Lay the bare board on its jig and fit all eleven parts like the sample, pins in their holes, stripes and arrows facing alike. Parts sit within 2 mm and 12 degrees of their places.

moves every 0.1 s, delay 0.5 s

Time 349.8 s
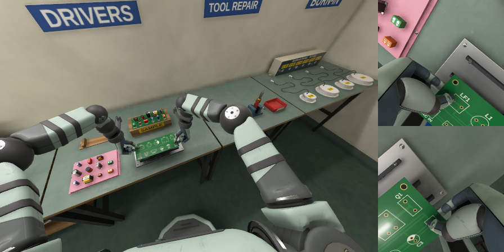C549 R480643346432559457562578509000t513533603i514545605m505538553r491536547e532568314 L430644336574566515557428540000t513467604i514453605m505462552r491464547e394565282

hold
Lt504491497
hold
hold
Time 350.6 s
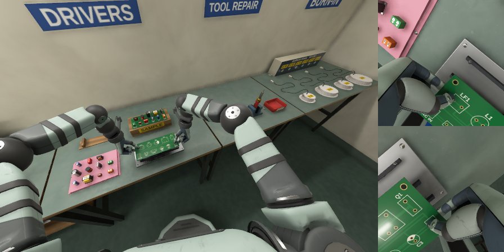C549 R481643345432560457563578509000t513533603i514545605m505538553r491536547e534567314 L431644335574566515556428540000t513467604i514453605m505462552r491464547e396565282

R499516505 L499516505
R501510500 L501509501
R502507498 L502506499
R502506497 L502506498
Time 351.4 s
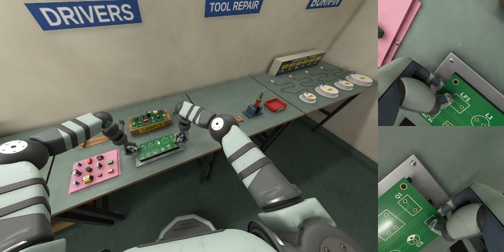C549 R479653351432561459562578512000t513533603i514545605m505538553r491536547e526576312 L430655340573565518556426538000t514467604i514453605m505462552r491464547e399570285

Rt502506498i501492497 Lt502493498i501508497
R501499498500500500500t501502499i501497499 L501499499t500498499i500503499
Rt500499500i500501500 Lt500501500i500499500
hold
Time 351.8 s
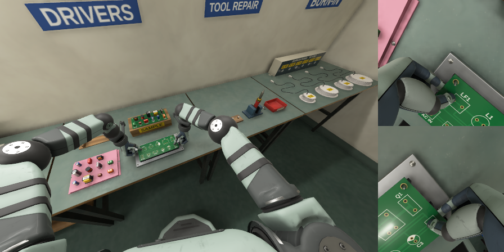C549 R479655351432561459562578512000t513533603i514545605m505538553r491536547e526577312 L430657340573565518556426538000t514467604i514453605m505462552r491464547e399572285

hold
Rt501499500i500500499 Lt501501500i500499500
Rt501497500i500501499 Lt501502500
Li500498500
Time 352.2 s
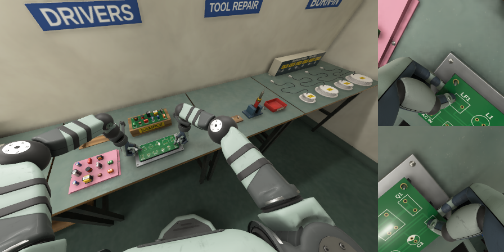C549 R479655351432561459562578512000t513533603i514546605m505538553r491536547e525578312 L430657340573565518556426538000t514468604i514453605m505462552r491464547e399572285

R503499498 L500499499t501502500
R507499500t499500500 L496499497t500501500
R511498502t500501500 L491498494t499500500
R513498503 L489498493i499498500
R513495503t500501500i499500500 L490497494t500499500m500500501
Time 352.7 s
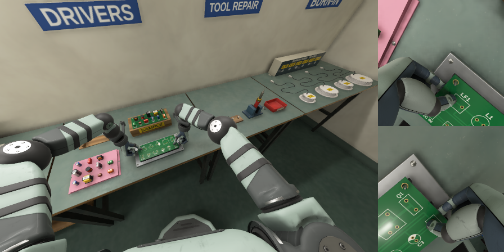C549 R479655351432561459562578512000t513531603i514549605m506538553r491536547e525578311 L430657340573566518557427538001t514470604i514451605m505462552r491464547e399571285

R513482504501497499500m500500501r500500501 L492490495t500501500m500500502r500501504
R513468505502493497500t500498501i500501501m500499504r500499504 L494482495m500501506
R512466506507482494500i500502501m500499503 L495477493500502501500t499502500m500501504r500501504
R512473507512471490500t500497501m500500505r500499505 L495476490500503502500m500501506r500501504
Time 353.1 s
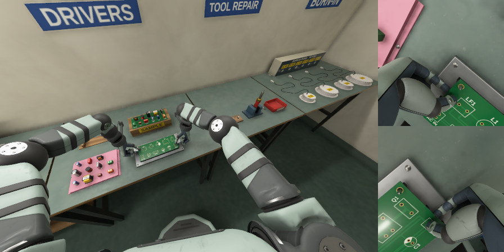C549 R482655352432561459562578512001t513530603i514550605m506538553r491536547e526577312 L427657339573566518557427538002t514471604i514450605m505462552r491464547e398571284

R511482508516465490500m500500503r500499504 L493474486499505505500m500499503r500501504
R511488508518463493500m500498504r500499504 L492474481499507507500m500499503e499477493
R511492507520462497500m500499504 L493475477499509509500m500500502r500500502e499474491
R511493506521462500500 L493477473499511510500e500471489
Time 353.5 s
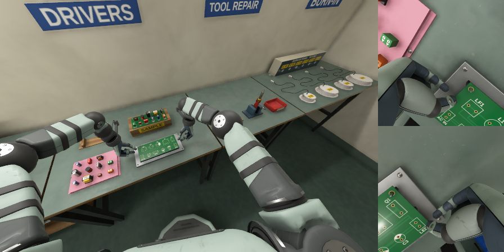C549 R486647355437564456563575519002t513530604i513550605m506537555r491535549e528572312 L424652337573566518557427538003t513472604i513449605m506463556r491465550e395569281

R510494505520462504500 L492480471500512511500e501469487
R510495505519461508500m500501501 L492482470501512512500m500500501e503469486
R510495506518460512500 L491482470501513512500e502471484
R512495506516460514500 L492482470502513512500e502473482
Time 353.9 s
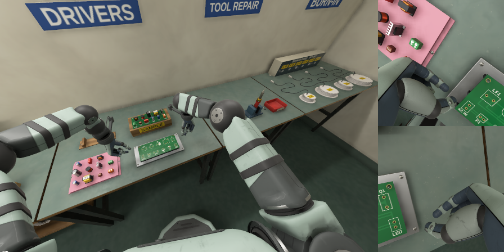C549 R492640359471582450550557565004t513528604i513551606m506536559r491534554e525561310 L420642331569571512565432533004t513473604i513449605m506463560r491466555e394561278

R513496507513459517500 L493483471503513512500e501475480
R513496507511458519500 L493484472503512511500e500480480
R512496508507457521500 L493485474504512509500e500482480
R512497509504457522500 L494487477504510508500e502483481
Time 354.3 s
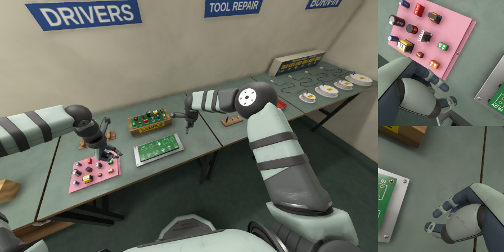C549 R496639362490593465500535594004t513527604i513551606m506537562r491534555e539548310 L416634319558582501580443520004t513473604i513449605m506463562r491466555e392548271

R511497509502462519500 L495490482503508506500e502487485
R509498507500469515500 L496493487502506505500e500494490
R505498504499480510500 L497495490502504503500
R503499500499490505500 L498496492501503502500
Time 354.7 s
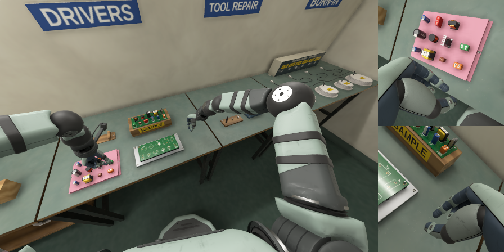C549 R501637366484596475440511580004t513527604i513551606m506537562r491534555e559549311 L411627307544590496590456502004t513473604i513449605m506463562r491466555e392537262

R501498498500496502500
hold
hold
hold
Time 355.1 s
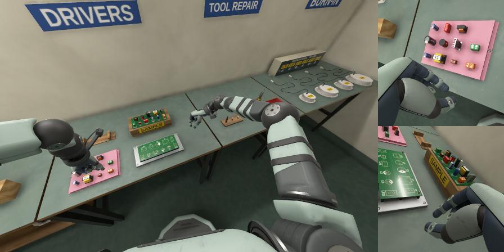C549 R505636370475591466409490540004t513527604i513551606m506537562r491534555e565566314 L409624301535593496593464490004t513473604i513449605m506463562r491466555e391532254

hold
hold
L495508509501494505500t500505500i500495500
L489517520500486509500t500509500i500492500
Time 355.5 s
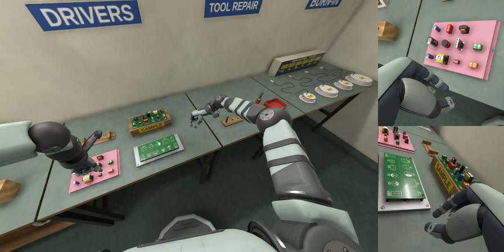C549 R505636370475590465407488535004t513527604i513551606m506537562r491534555e564572315 L408623299534594495593465488004t513473604i513449605m506463562r491466555e391532253

L485526531499480513500t500511500i500490500e537504557
L482531538499476516500e545514565
L481534540498475517500
L482537535497477515500e546542560
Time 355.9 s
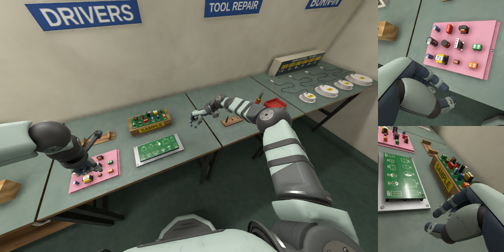C549 R505636370475590465407488535004t513527604i513551606m506537562r491534555e564572315 L408623300534594496593466489004t513473604i513449605m506463562r491466555e391532253

L487538524498484511500e539541545
L493535513499491506500
L497524504500496503500
L498513500
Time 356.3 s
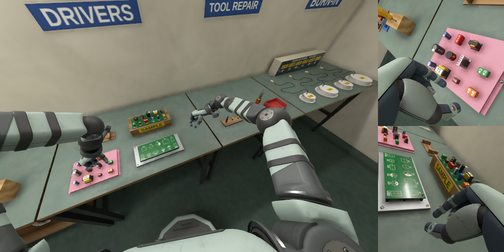C549 R505636370475590465407488535004t513527604i513551606m506537562r491534555e563572315 L401635314514599501597486518020t513483604i513439605m506463562r491466555e404534273

L499505499
hold
hold
hold
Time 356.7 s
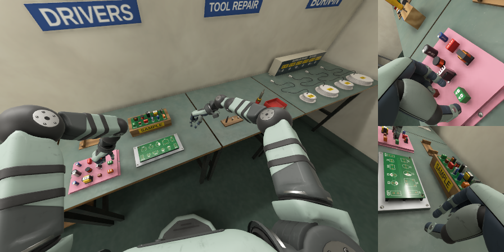C549 R505636369475590465407488535004t513527604i513551606m506537562r491534555e564572314 L395651322501600499592500538021t513484604i513438605m506463562r491466555e419550291

hold
hold
hold
hold
L499503499500499500500t500497500i499502500
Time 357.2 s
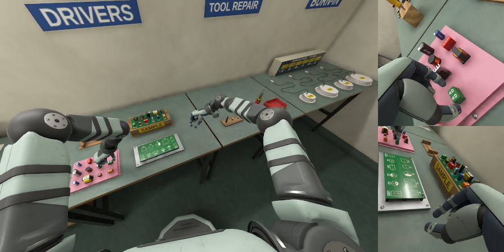C549 R505636369475590465407488535004t513527604i513551606m506537562r491534555e564572315 L395653323500600500592500539021t513484604i513438605m506463562r491466555e420554293

L499508499t500496500i499504500
L499510498500499500500i500504500
L500508498t500496500i500504500
L500504499i500504500
Lt500497500i500504500
Lt500497500i500504500
Li500504500
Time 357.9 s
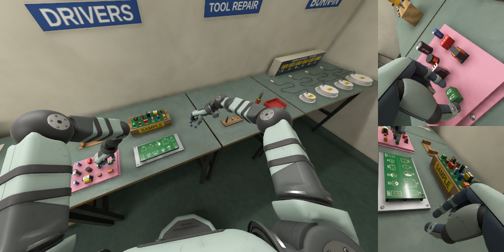C549 R505636369475590465407488535004t513527604i513551606m506537562r491534555e564572315 L395655323500600500592500539017t513482604i512440605m506463562r491466555e420555294

Lt500501500i500501500
Lt500497500i501504499
L500497499t500492498i501508497m500500498r500500498
L500495499t501489497i502510497m500500497
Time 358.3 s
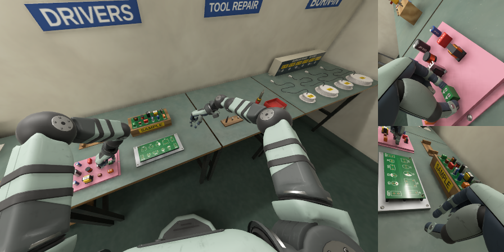C549 R505636369475590465407488535004t513527604i513551606m506537562r491534555e564572315 L395657323500600500592500540012t513478604i513445605m506463562r491466555e420557294

L500493498r500500498
L502490499500501500500t501489497i501510497m500500497r500500498
L508484500500508500500i501510497r500500498
L516480502500518500500t501490498m500500497r500500498
L528482504501531500500r500500498
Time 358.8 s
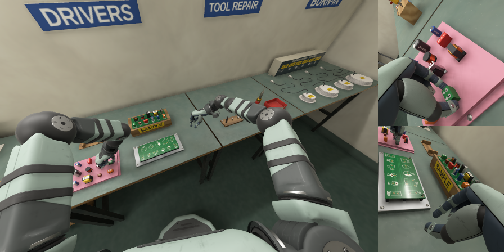C549 R505636369475590465407488535004t513527604i513551606m506537562r491534555e564572315 L395657323500600500592500540010t513478604i513447605m506463562r491466555e420557294

L537488506500540500500
L541491506500545500500m500500498r500500498
L541492507500546500500
L541493507500546500500m500500498r500499498
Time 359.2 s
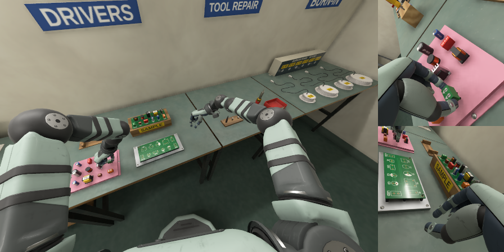C549 R505636369475590465407488535004t513527604i513551606m506537562r491534555e564572314 L396653323500600500593500536009t513477604i513447605m506463558r491466552e420553293

L541494506501545500500
L540495506501545500500m500499498r500499498e494491492
L538498506500543500500e487496493
L528508505500532500500
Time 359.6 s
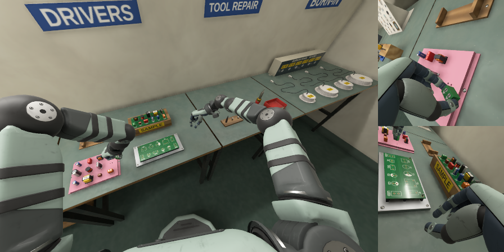C549 R505636369475590465407488535004t513527604i513551606m506537562r491534555e564572315 L409647326500600500599500483009t513477604i513447605m506463556r491466550e424542290

L517517502500520500500
L507515501500509500500
L502507500
hold
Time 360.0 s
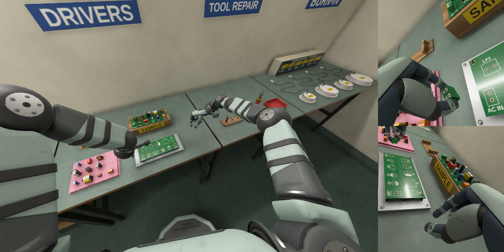C549 R505636369475590465407488535004t513527604i513551606m506537562r491534555e563572315 L427645329500600500567500426009t513477604i513447605m506463554r491465548e426536287

hold
hold
hold
L500500499
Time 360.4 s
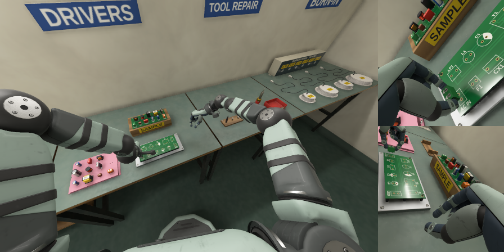C549 R505636369475590465407488535004t513527604i513551606m506537562r491534555e564572315 L435649330499600500539500408010t513477604i513447605m506462553r491465547e423539288

L500502499500499500500
L499504500500498500500
L499504500
L499503499500499500500
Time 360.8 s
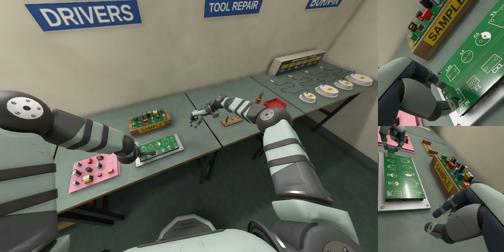C549 R505636369475590465407488535004t513527604i513551606m506537562r491534555e564572315 L435650330500600500539500408010t513477604i513447605m506462553r491465547e423539288

L499502499
L500503499
hold
L500501499
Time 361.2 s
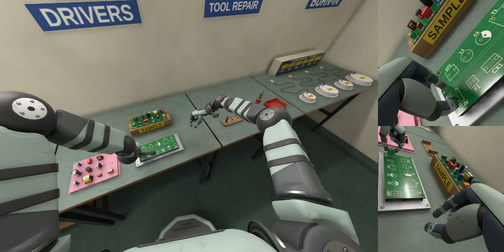C549 R505636369475590465407488535004t513527604i513551606m506537562r491534555e564572315 L435651331500600500540500409010t513477604i513447605m506462553r491465547e424540289

hold
hold
Li501509497r500499500
L500501499t501495499i501504499
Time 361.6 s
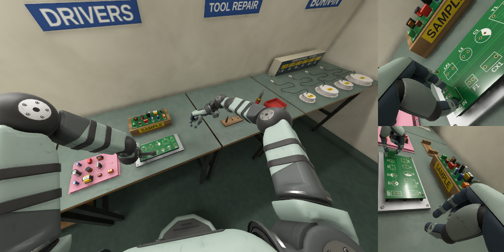C549 R505636369475590465407488535004t513527604i513551606m506537562r491534555e564572315 L435652331500600500541500409010t513477604i513447605m506462553r491465547e424541290

L500502499t500501500i500500501r500501500
Li500499500r500501500
Lt500501500
Lt500501500i500499499
Lt500502500i500499500
L500498499t500504500i500496500
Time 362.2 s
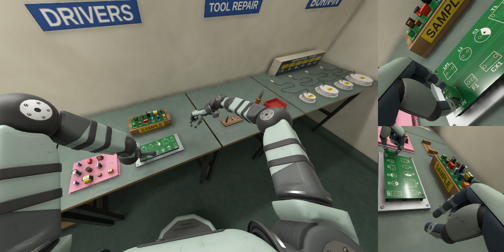C549 R505636369475590465407488535004t513527604i513551606m506537562r491534555e564572315 L435653331500600500541500409010t513477604i513447605m506462553r491464547e424542290

L500494499
L498483498i500496500m500501504r500501504
L493472495m500500505
L477472487m500500505r500501505
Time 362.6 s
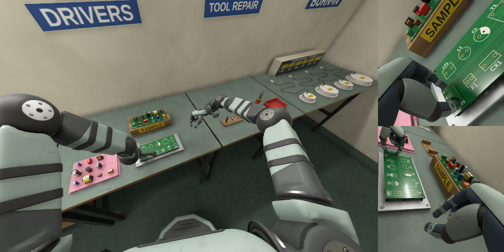C549 R505636369475590465407488535004t513527604i513551606m506537562r491534555e564572315 L435653331500600500541500409012t513478604i513445605m506462553r491465547e424542290

L460480478500501500500i500499500m499500505r500500505
L449490473m499501504
L445497472500501500500m500501504r500500503
L445499472e446507452
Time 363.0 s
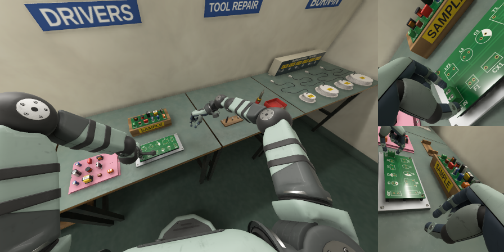C549 R505636369475590465407488535004t513527604i513551606m506537562r491534555e564572314 L435650330500600500541500409017t513482604i513441605m506462553r491465548e423540288

L446500472
L447502471500501501500
L451507473
L464518480500501500500
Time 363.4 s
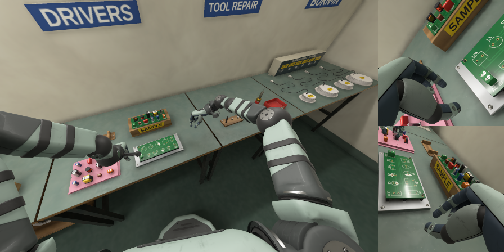C549 R505636369475590465407488535004t513527604i513551606m506537562r491534555e563572315 L420642323500600500540500408018t513482604i513439605m505463560r491466554e409532276

L480528488
L492525495
L498515498500500501500
L501505499
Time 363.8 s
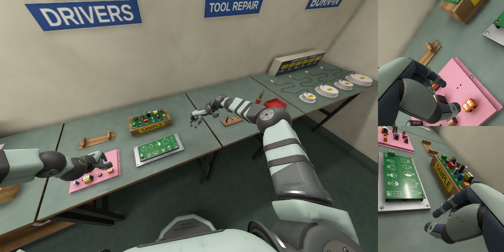C549 R505636370475590465407488535004t513527604i513551606m506537562r491534555e564572315 L398642312500600500539500408018t513482604i513439605m506463562r491466555e388536254

hold
hold
hold
hold
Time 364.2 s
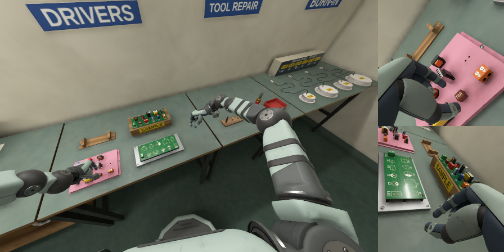C549 R505636370475590465407488535004t513527604i513551606m506537562r491534555e564572315 L388652307501600500538499408018t513482604i513439605m506463562r491466555e381545247

hold
hold
L501499500
hold
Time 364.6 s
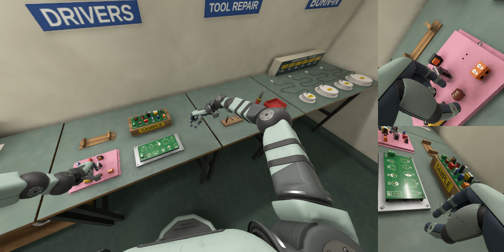C549 R505636370475590465407488535004t513527604i513551606m506537562r491534555e564572315 L388653307500600500538500408018t513482604i513439605m506463562r491466555e380546247

hold
L501499499
hold
L502502499t500497500i500503500
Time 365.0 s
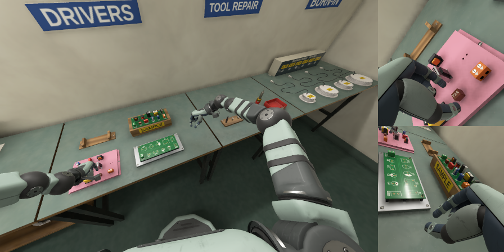C549 R505636370475590465407488535004t513527604i513551606m506537562r491534555e564572315 L388653307500600500538500408018t513482604i513439605m506463562r491466555e380546247

L502506499t500495500i500504500
L502509499e496511503
L501509499t500496500i500504500
L501506499t500496500i500504500
Li500504500
Lt500497500i500504500
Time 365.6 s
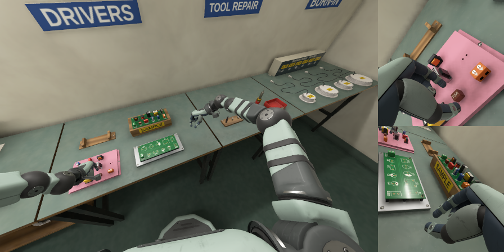C549 R505636370475590465407488535004t513527604i513551606m506537562r491534555e564572315 L388654307500600500538500408018t513482604i513440605m506463562r491466555e380546248

Lt500497500i500504500
Lt500496500i501504500
Lt500496500i501504500
Lt500496500i501505500
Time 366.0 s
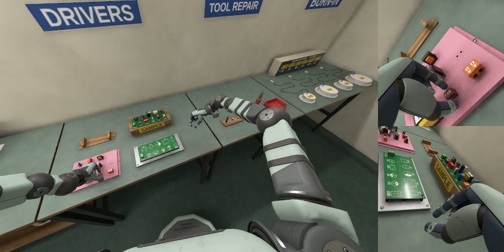C549 R505636370475590465407488535004t513527604i513551606m506537562r491534555e564572315 L389658307500600500538500408010t513477604i513444605m506463562r491466555e379550249

Lt500499499i500502499
Lt500494498i500506498m500500499r500500499
L501497499t501490496i501509496m500500497r500500497
L501494499t501489496i502510496
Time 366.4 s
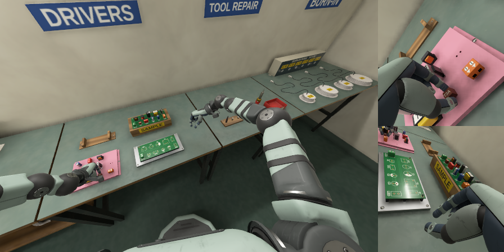C549 R505636370475590465407488535004t513527604i513551606m506537562r491534555e564572315 L389658307500600500538500408004t513473604i513449605m506463562r491466555e379550249

L501491499t501489497m500500497
L506486501t501490497m500500497r500500498
L515481505r500500498
L529480514m500500497r500500498
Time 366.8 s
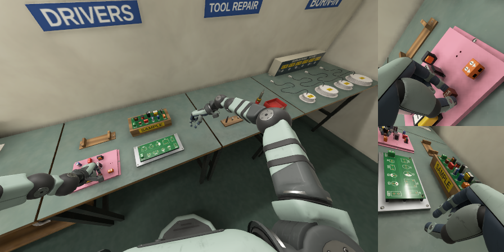C549 R505636370475590465407488535004t513527604i513551606m506537562r491534555e564572315 L389658307500600500538500408002t513472604i513451605m506463562r491466555e379550249

L544485521
L554491526m500500497r500499498
L559493528
L559493527
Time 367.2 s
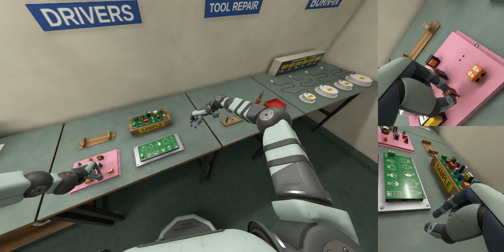C549 R505636370475590465407488535004t513527604i513551606m506537562r491534555e564572315 L390653308500600500538500408001t513471604i514451605m506463558r491466552e380547248

L558493526500500499500m500499498r500499498
L557494526
L557495527
L547503522
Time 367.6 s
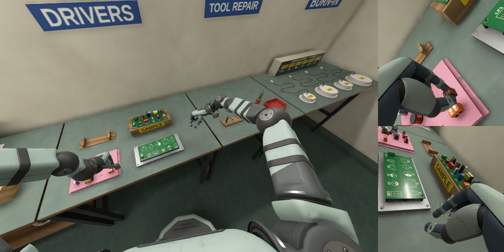C549 R505636370475590465407488535004t513527604i513551606m506537562r491534555e564572315 L408648317500600500538500408001t513471604i514451605m506463555r491466550e390540263

L530515514
L514518506
L504511502
L500503499
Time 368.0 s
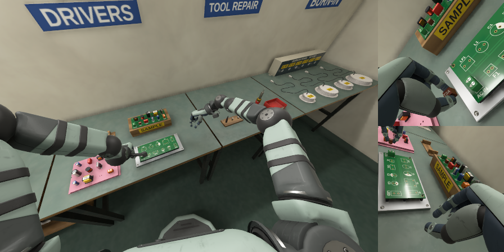C549 R505636369475590465407488535004t513527604i513551606m506537562r491534555e564572315 L432646328500600500538500408001t513471604i514451605m506462553r491465548e413537282

hold
hold
hold
hold
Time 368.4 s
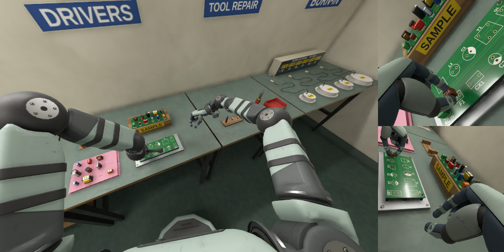C549 R505636369475590465407488535004t513527604i513551606m506537562r491534555e563572314 L443651334500600499538500408001t513471604i514451605m506462553r491464547e427542291

hold
hold
L498499499
hold
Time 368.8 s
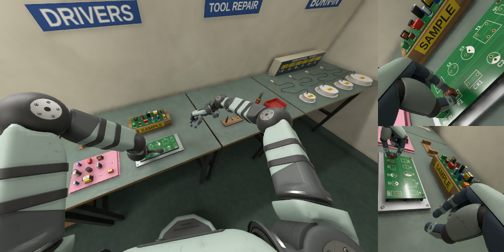C549 R505636369475590465407488535004t513527604i513551606m506537562r491534555e563572315 L443651334500600500538500408001t513471604i514451605m506462553r491464547e428542291

Lt502490497r500499499
hold
L500500498
L500500498500499500500
L500501499500498500500
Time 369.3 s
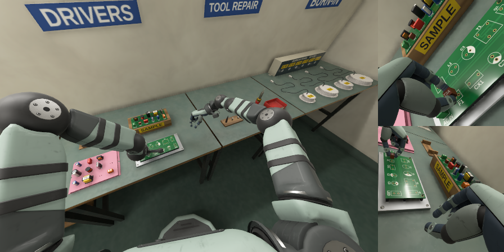C549 R505636369475590465407488535004t513527604i513551606m506537562r491534555e563572315 L443651334500600500538500408001t513471604i514451605m506462553r491464547e427542291

L500503500500497500500
L500503500
L500503499
L499503499
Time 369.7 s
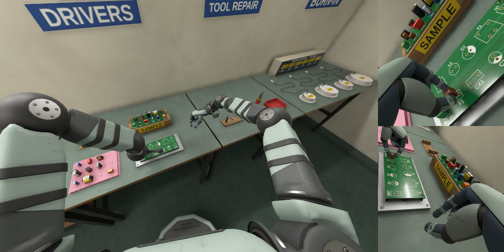C549 R505636369475590465407488535004t513527604i513551606m506537562r491534555e563572315 L443651334500600500539500408001t514471604i514451605m506462553r491464547e427542291

L499503499
hold
hold
hold
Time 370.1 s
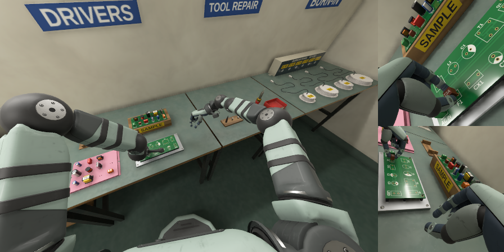C549 R505636369475590465407488535004t513527604i513551606m506537562r491534555e563572315 L443652334500600500541500409001t514471604i514451605m506462553r491464547e428543292

L500501499t501495499i500505499
L500502499t500499500i500501500
Lt500501500i500499500
hold
Lt500501500i500499500
